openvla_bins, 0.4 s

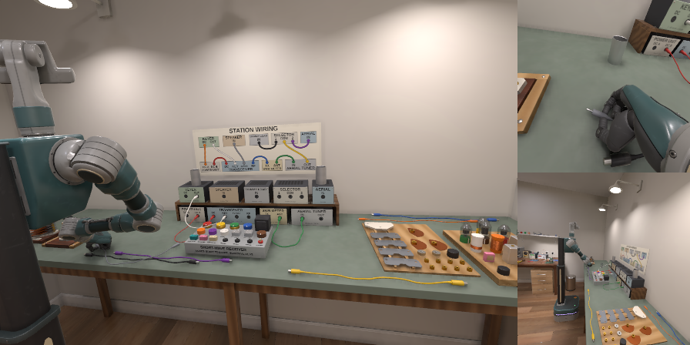R -731 352 1127, -29 84 46, 59 -22 78, 0, tips 18 35 105, 19 55 107, 6 44 71, -10 40 63, -21 39 57. Base. Camera 529, -6 -98 -21

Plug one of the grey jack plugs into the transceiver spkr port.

128 128 128 128 128 128 0 126 121 134 126 134 135 128 128 125 128 128 126 128 128 126 128 128 128
